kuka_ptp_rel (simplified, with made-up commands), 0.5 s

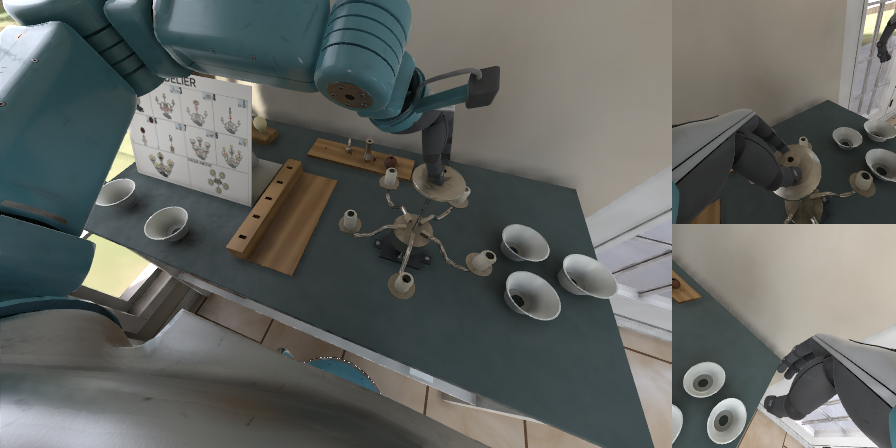R joints 105 73 -67 102 79 -83 28, 538 -400 307, 0 0 -100, 100 0 0, 38, tips 15 20 124, 21 73 125, 4 73 125. L joints 114 29 -89 120 64 -64 102, 476 -36 269, -5 -47 -88, -99 13 -1, 12, tips 16 -26 124, 15 -63 126, 6 -45 62. Torso joints 226. Base. Head 20 56. Camera 170 25 508, 53 20 -83, 35 -94 0

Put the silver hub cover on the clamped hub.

R: PTP_REL {A1 -0.01, A2 -0.03, A3 -0.01, A4 -0.05, A5 -0.01, A6 0.01, A7 -0.02}
R: GRIP(38.6)
L: PTP_REL {A1 -2.93, A2 0.07, A3 -1.54, A4 0.97, A5 -4.37, A6 0.68, A7 1.52}
L: GRIP(0.0)
